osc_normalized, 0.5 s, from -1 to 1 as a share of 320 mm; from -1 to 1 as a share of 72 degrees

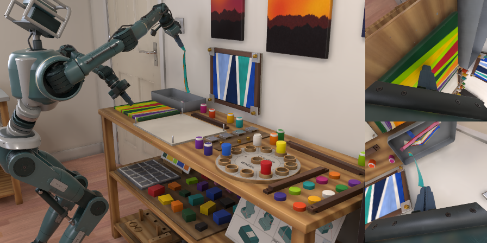R 697 -101 336, 59 11 -80, 10 97 21, 1. L 485 72 30, 43 -47 -77, 53 -56 64, 0. Base. Camera -380 -1786 541, 52 81 -29, 84 -55 -3

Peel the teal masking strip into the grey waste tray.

[0.001, -0.002, -0.104, -0.006, 0.039, 0.001, 1.00, 0.000, 0.000, 0.000, 0.000, 0.000, 0.000, 1.00, 0.000, 0.000, 0.000]
